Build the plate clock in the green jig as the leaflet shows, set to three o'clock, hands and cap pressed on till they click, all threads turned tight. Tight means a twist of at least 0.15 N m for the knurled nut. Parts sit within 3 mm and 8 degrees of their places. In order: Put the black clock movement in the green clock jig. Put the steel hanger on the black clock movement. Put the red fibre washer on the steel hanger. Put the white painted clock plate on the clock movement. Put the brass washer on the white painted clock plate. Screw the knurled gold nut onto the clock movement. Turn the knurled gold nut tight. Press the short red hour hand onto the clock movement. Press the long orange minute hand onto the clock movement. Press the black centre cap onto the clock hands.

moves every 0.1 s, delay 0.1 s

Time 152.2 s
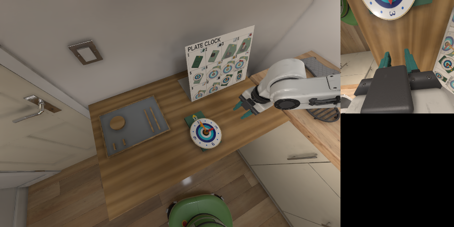C564 R580619310500600500454500589040e630509263 E490564

hold
hold
hold
hold
hold
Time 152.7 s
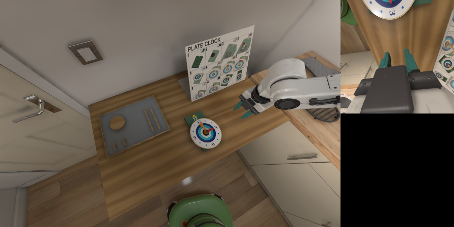C564 R579619310500600500454500589040e630509263 E490564

hold
hold
hold
hold
hold
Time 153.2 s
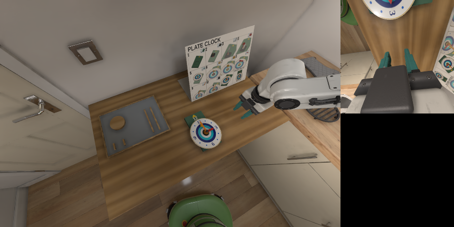C564 R579619310500600500454500589040e630509263 E490564

done
